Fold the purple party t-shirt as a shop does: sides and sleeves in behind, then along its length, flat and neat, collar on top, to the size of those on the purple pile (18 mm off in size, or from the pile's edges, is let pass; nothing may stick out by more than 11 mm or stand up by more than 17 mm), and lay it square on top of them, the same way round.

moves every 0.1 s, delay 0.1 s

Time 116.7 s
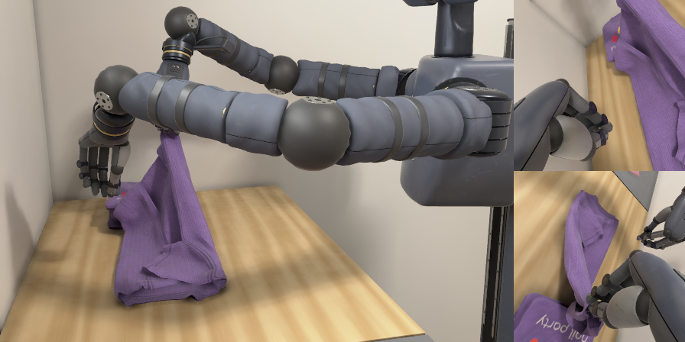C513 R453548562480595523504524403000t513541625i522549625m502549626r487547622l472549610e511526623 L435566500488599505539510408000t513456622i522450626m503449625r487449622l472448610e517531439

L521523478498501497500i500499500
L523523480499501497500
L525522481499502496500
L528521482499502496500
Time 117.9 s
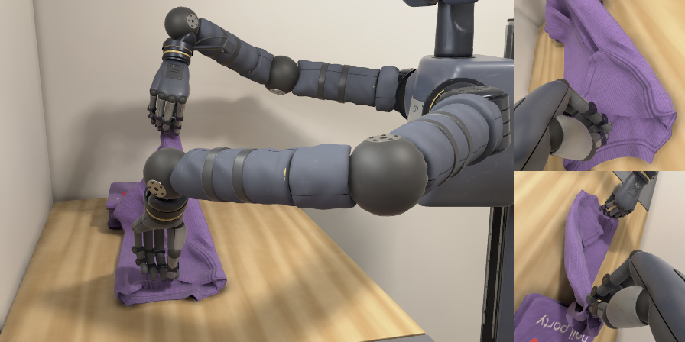C513 R453548562480595523504524403000t513541625i522549625m502549626r487547622l472549610e511526623 L461597481500600500535500406000t514456622i523449626m504449625r487449622l472448610e535540420

hold
hold
hold
Li499502499
hold
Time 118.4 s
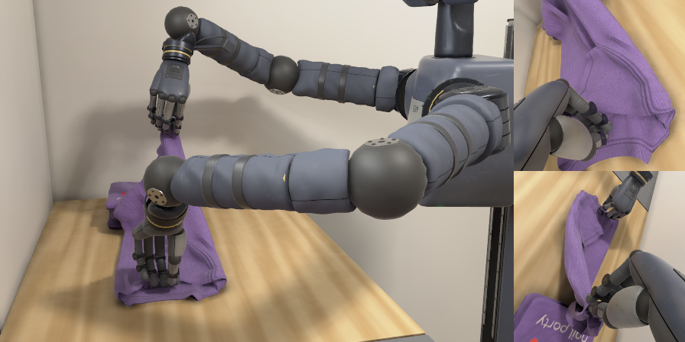C513 R453548562480595523504524403000t513541625i522549625m502549626r487547622l472549610e511526622 L461599481500600500535500406000t514456622i523449626m504449625r487449622l472448610e535541420

hold
L500500500
L500501500
L500502500
hold
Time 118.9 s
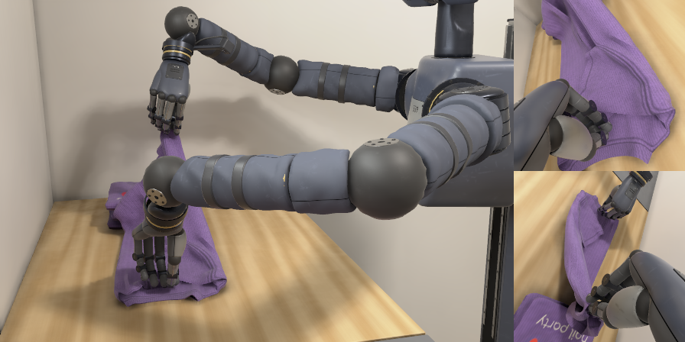C513 R453548562480595523504524403000t513541625i522549625m502549626r487547622l472549610e511526622 L461599481500600500535500406000t514457622i522449626m504449625r487449622l472448610e535541421

L500501500i500501500
L501501500
L501502500
L500502500
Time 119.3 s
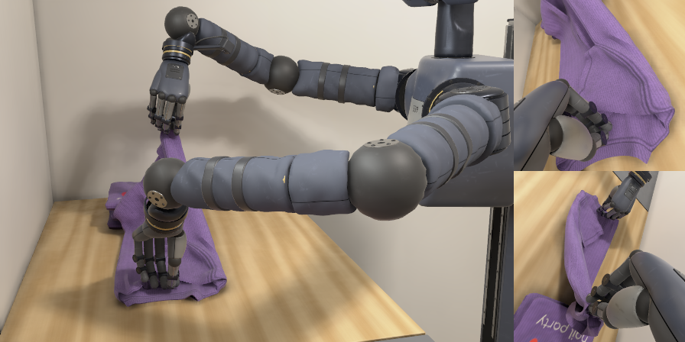C513 R453548562480595523504524403000t513541625i522549625m502549626r487547622l472549610e511526622 L461599481500600500535500406000t514457622i522449626m504449625r487449622l472448610e535541421

L500502500
R500500500 L500502501i500502499
Lt501488496i499510496m500508498r500504500l500504500
L500502500t503477490i497516493m500511497
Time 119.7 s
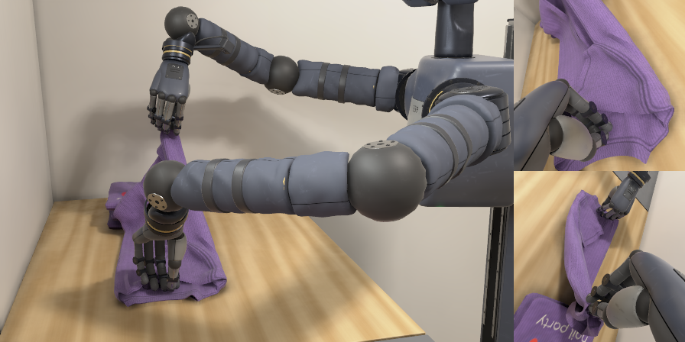C513 R453548562480595523504524403000t513541625i522549625m502549626r487547622l472549610e511526622 L461600481500600500535500406000t514456622i523449626m504449625r487449622l472448610e535542421

L500502500t504473486i496518491m501512495
L500502500
Lt506475487i498517492
hold
Li498517492
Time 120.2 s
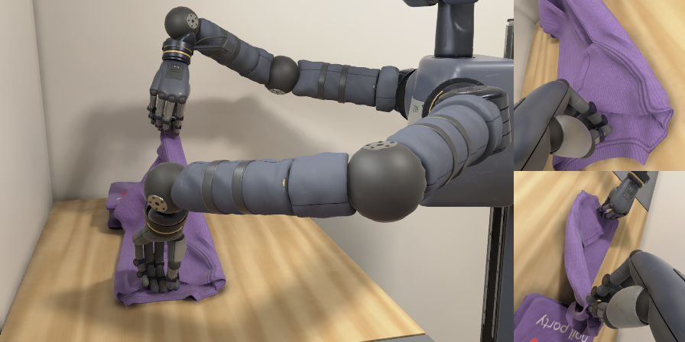C513 R453548562480595523504524403000t513541625i522549625m502549626r487547622l472549610e511526622 L460601481500600500535500406000t512452621i521452625m502452626r487453622l472452610e535542421

hold
Lt507475487i498518491
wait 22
R500502499 L501502498
R501505498 L501502495
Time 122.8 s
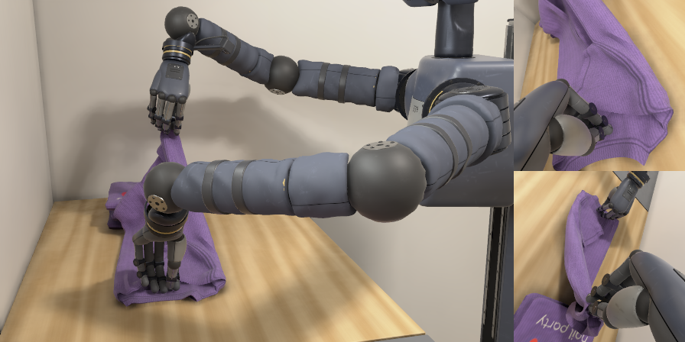C513 R453548562480595523504524403000t513541625i522549625m502549626r487547622l472549610e511526622 L460601481500600500535500406000t513451622i522453624m502452626r487453622l472452610e535542421

R502508497499501500500 L501502492t506476487
R502509496498501500500e501505505 L501502489
R502511496498500500500e501506505 L501502487
R503514495498500500500e501509505 L502502485
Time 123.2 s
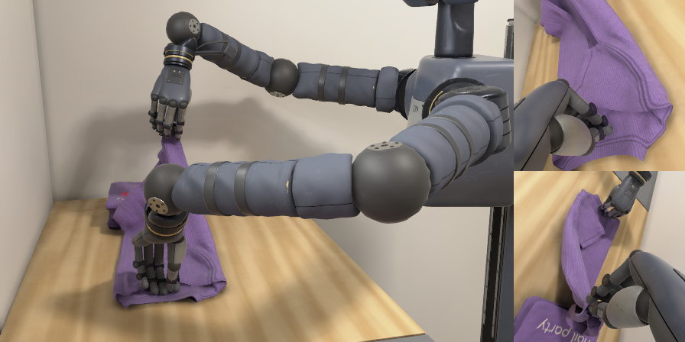C513 R453551561480596522503523403000t513541625i522549625m502549626r487547622l472549610e511528624 L461601479500600500535500406000t513451622i522453624m502452626r487453622l472452610e536542420

R503515495498500500500e501510505 L502502485
R503515495498500500500 L502502485
R502515496497500500500 L501502486
R502515496497500500500 L501502486
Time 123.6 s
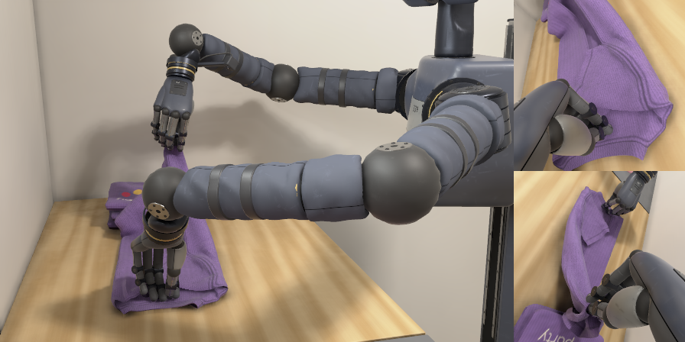C513 R455556559480596519503520402000t513541625i522549625m502549626r487547622l472549610e512531626 L461601474500600500535500406000t513451622i522453624m502452626r487453622l472452610e539542418

R502514496498500500500 L502502487
R503515496498500499500 L502502487
R502515496498500499500 L502502487500501500500
R502515497498500500500 L501502488
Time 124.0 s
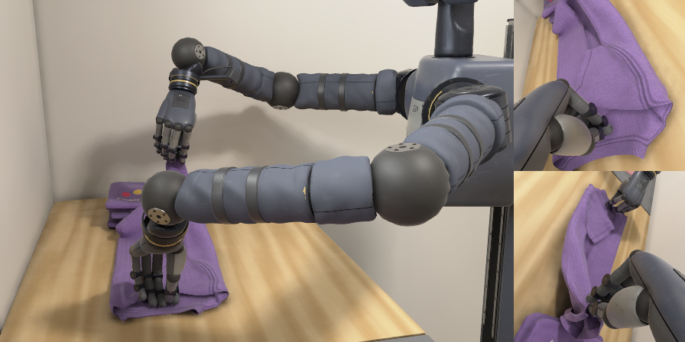C513 R456563557481597516503516401000t513541625i522549625m502549626r487547622l472549610e512536627 L462601468500600500535500406000t513451622i522453624m502452626r487453622l472452610e541542417

R502515497498500500500 L501502488
R502516497498500499500 L502502488
R502515497498500499500 L502502488t506476487
R502515497498500500500 L501502489
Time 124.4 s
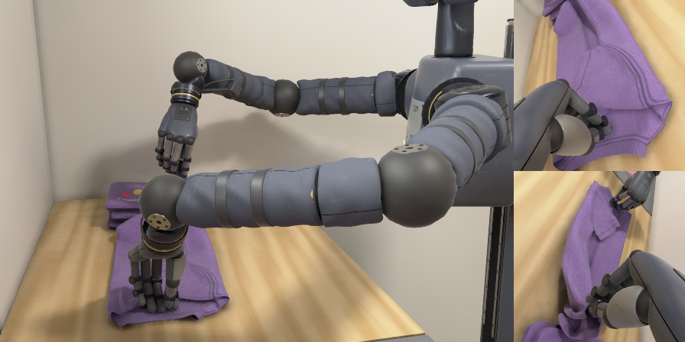C513 R457570555482597513503513401000t513541625i522549625m502549626r487547622l472549610e513541628 L463601463499600500534501406000t513451622i522453624m502452626r487453622l472452610e542542416

R502515497498500500500 L501502490
R501516498 L501502490
R501514498498500500500e502507503 L501502491
R501512498e502505503 L501502492
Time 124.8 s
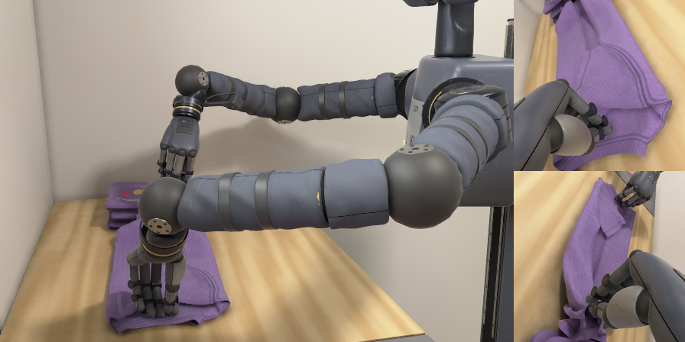C513 R457577554482598510503511401000t513541625i522549625m502549626r487547622l472549610e514546629 L463601459499600500534501406000t513451622i522453624m502452626r487453622l472452610e544542415

R501508499499500500500e501503502 L501502494
R501505499499500499500 L501502496
L500502497
hold
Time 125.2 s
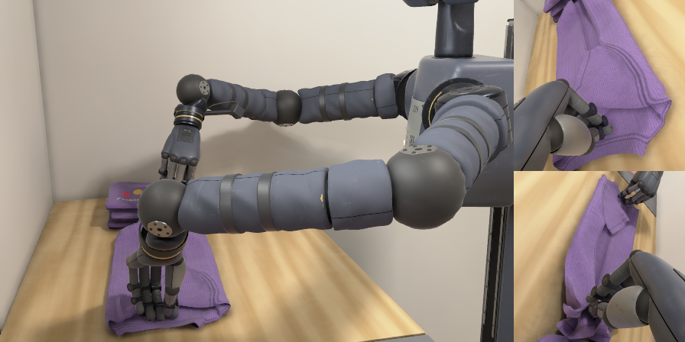C513 R458581554482598508503509400000t513541625i522549625m502549626r487547622l472549610e514547630 L463601457499600500534501406000t513451622i522453624m502452626r487453622l472452610e544542415

hold
hold
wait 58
R499503500
R500506500
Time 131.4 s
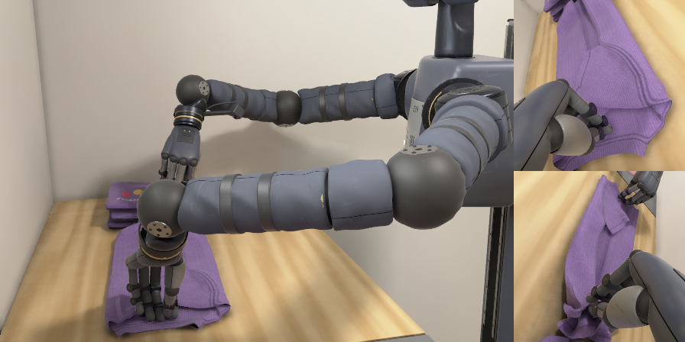C513 R458581554483598508503509400000t513541625i522549625m502549626r487547622l472549610e514548630 L463601456499600500534501406000t513451622i522453624m502452626r487453622l472452610e544542415

R500508500499500500500 L500502498
R500510499 L501502496
R501512499499500500500 L501502495
R501513498499500500500 L501503495
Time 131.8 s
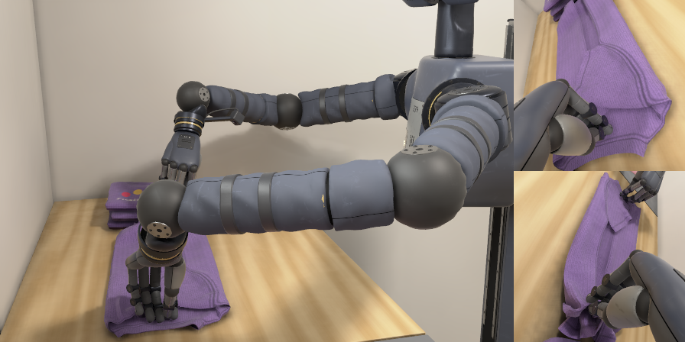C513 R458585553483598507503508400000t513541625i522549625m502549626r487547622l472549610e515550630 L463601456499600500534501406000t513451622i522453624m502452626r487453622l472452610e544542415

R501513498499500500500 L501502494
R501513497499500500500 L501502493499499499500
R502512497498500500500 L501503492
R502511496 L502503492500500499500
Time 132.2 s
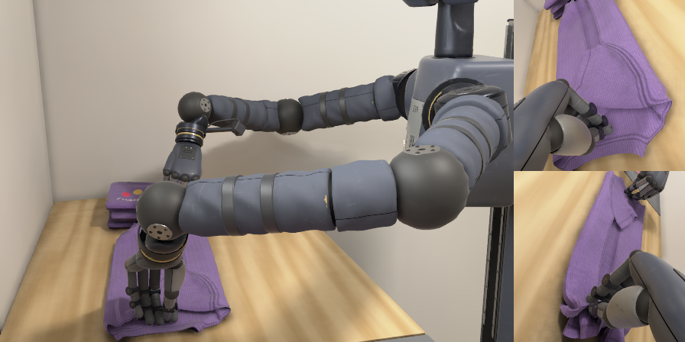C513 R459590553483598506503506400000t513541625i522549625m502549626r487547622l472549610e516553631 L463601454500600500535500406000t513451622i522453624m502452626r487453622l472452610e545542414

R502509496499500499500 L502503491
R502509495499500499500 L502503491
R502508495498500500500 L502503490
R503507494 L502503489e501497499
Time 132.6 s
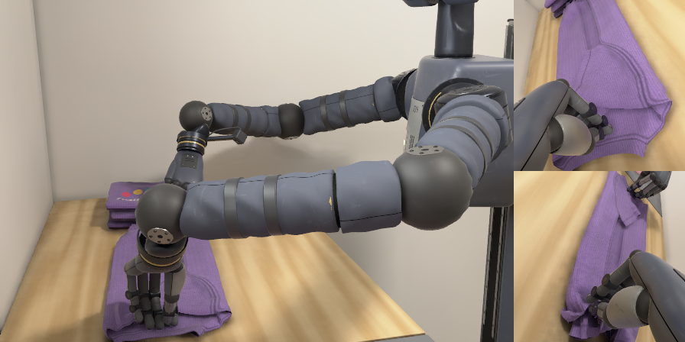C513 R460594551483599503503504400000t513541625i522549625m502549626r487547622l472549610e516556630 L464601450500600500534500406000t513451622i522453624m502452626r487453622l472452610e546542414

R503506492499500500500 L502503488
R503507490498499499500 L502503487
R503506490 L503503487
R502504491499500500500 L502503488
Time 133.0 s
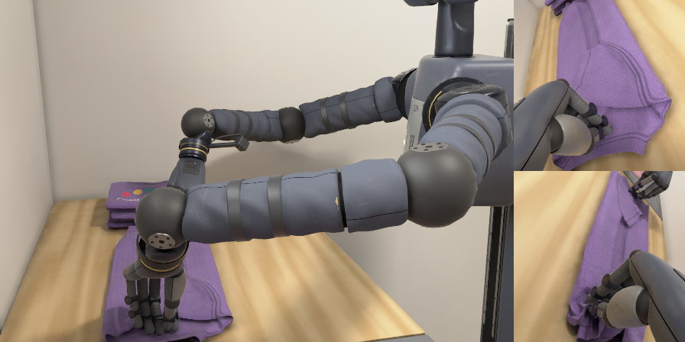C513 R461597547484599500504501400000t513541625i522549625m502549626r487547622l472549610e517558629 L465601446500600500534500406000t513451622i522453624m502452626r487453622l472452610e547541413

R502502493 L502503491
R501502495 L501503494
L501503496
hold
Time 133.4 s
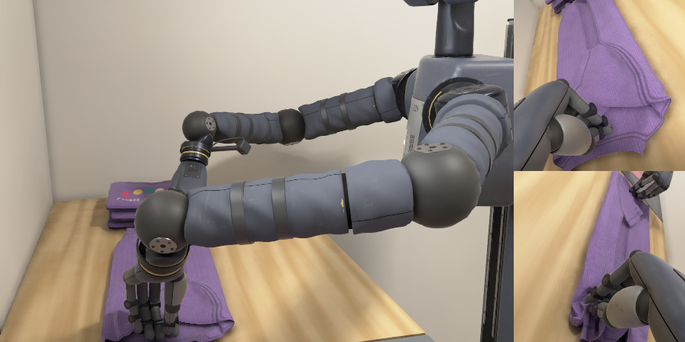C513 R462598545484599500504501400000t513541625i522549625m502549626r487547622l472549610e516559628 L465601443500600500535500406000t513451622i522453624m502452626r487453622l472452610e548541413

hold
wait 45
L501496499l500499500
L501488499t505487493i498508496m502503497r499494501l499495500
L500479500t503511502i499490501m501489500r499484501l498485501
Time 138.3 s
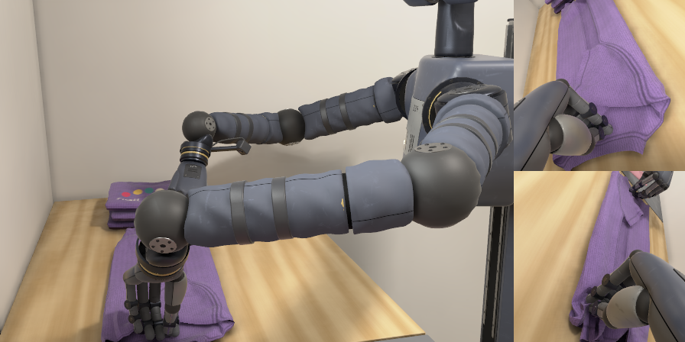C513 R462598544484599500504501400000t513541625i522549625m502549626r487547622l472549610e516559628 L466600442500600500534500406000t513451622i522453625m502452626r487453622l472451610e548541413

R500499500499500500500 L500474501t503525503i501475501m501476501r500475500l500474500
L497474505t502532504i501475501m501477500r500476500
L493476510t501523502i499485500m501486499r501487499l501489499
L487479518i498493499m501493499r501495499l501494499
